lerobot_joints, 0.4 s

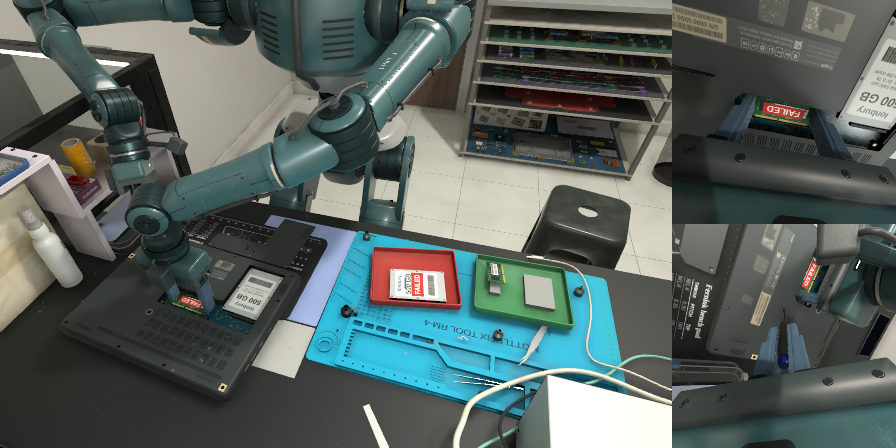R joints 91 64 -113 126 -117 50 -57, 413 -198 119, 34 27 -90, 71 55 43, 10. L joints 75 -12 -103 50 -95 73 -119, 477 -100 27, -1 0 -100, 4 100 0, 67. Torso joints 412. Base. Camera 824 327 625, -69 -28 -67, -35 94 -3
{"right_j1.pos": 91.1, "right_j2.pos": 64.1, "right_j3.pos": -113.0, "right_j4.pos": 125.9, "right_j5.pos": -117.2, "right_j6.pos": 49.6, "right_j7.pos": -56.6, "right_grip.pos": 9, "left_j1.pos": 74.7, "left_j2.pos": -11.6, "left_j3.pos": -103.1, "left_j4.pos": 49.7, "left_j5.pos": -94.7, "left_j6.pos": 73.4, "left_j7.pos": -118.6, "left_grip.pos": 61, "t1.pos": 412.1, "forward.pos": 0.0, "left.pos": 0.0, "turn_left.pos": 0.0}

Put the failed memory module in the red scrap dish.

{"right_j1.pos": 89.9, "right_j2.pos": 62.4, "right_j3.pos": -113.6, "right_j4.pos": 123.9, "right_j5.pos": -117.2, "right_j6.pos": 49.1, "right_j7.pos": -56.5, "right_grip.pos": 0, "left_j1.pos": 74.8, "left_j2.pos": -12.0, "left_j3.pos": -102.9, "left_j4.pos": 48.9, "left_j5.pos": -94.3, "left_j6.pos": 73.9, "left_j7.pos": -119.1, "left_grip.pos": 52, "t1.pos": 410.8, "forward.pos": 0.0, "left.pos": 0.0, "turn_left.pos": 0.0}
